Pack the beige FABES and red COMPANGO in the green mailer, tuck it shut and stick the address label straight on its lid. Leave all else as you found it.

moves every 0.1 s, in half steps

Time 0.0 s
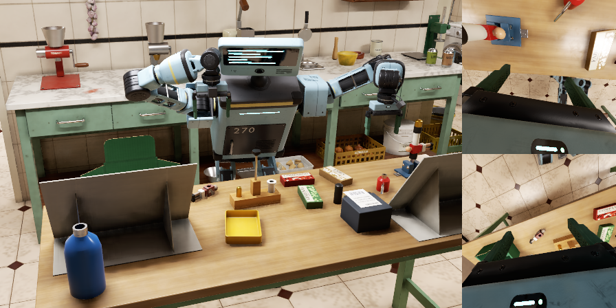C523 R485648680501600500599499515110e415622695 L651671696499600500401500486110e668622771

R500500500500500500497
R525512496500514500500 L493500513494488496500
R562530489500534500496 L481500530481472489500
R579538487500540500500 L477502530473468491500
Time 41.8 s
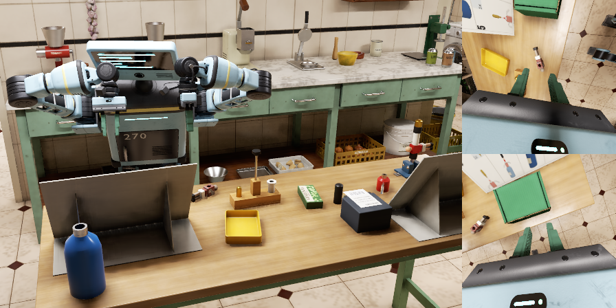C523 R401653643506591458401500485031e322619663 L468651649504597474486526595040e531622697

B498530487
B498527489
B498524490
B498521491
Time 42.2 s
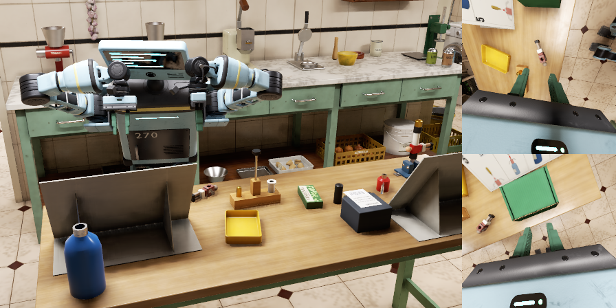C523 R409653646505591458401500489031e331619669 L476651650503597474489526596040e541622695

B498517493
B499512495
B500508497
hold
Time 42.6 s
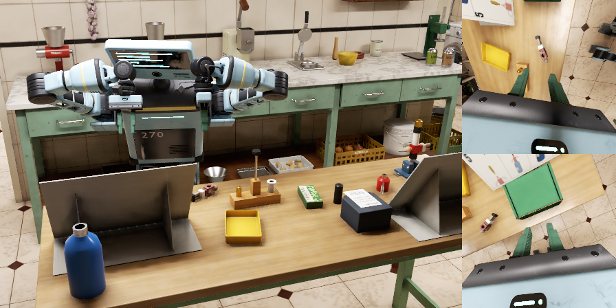C523 R412653648504591458400500491031e335619672 L480651650503597474491526596040e545622694

hold
hold
hold
hold
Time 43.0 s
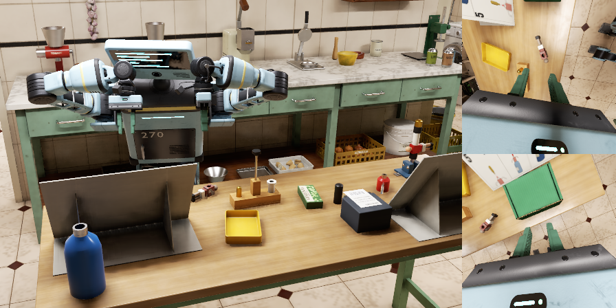C523 R412653648504591458400500491031e335619671 L480651650503597474491526596040e545622694

L529484465500504513500
L558468433502510526497
L579468422497510530500
L585472424491508527500
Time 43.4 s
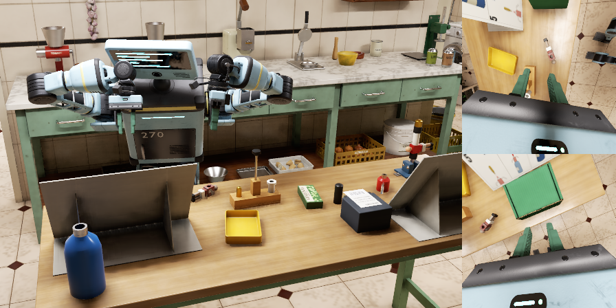C523 R412653648504591458400500491031e335619671 L490646639486596474492525597037e551627697

L592480429488504524500e534526523
L595492434483502520500e537528528
L602502440479500517500e537532528
L605510447478498514500e536532531
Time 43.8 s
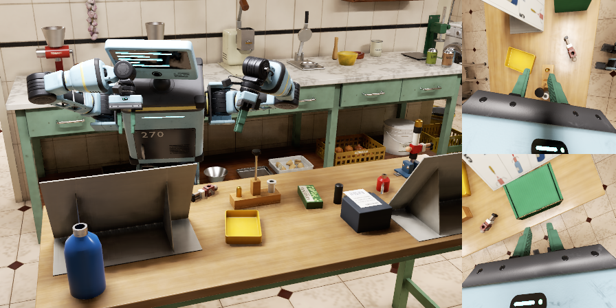C523 R412653648504591458400500491031e335619672 L511643624471589464490534593037e558634702

L610520456478494509497
L612528464478494505500
L611534471479494502500
L609538476480492501500
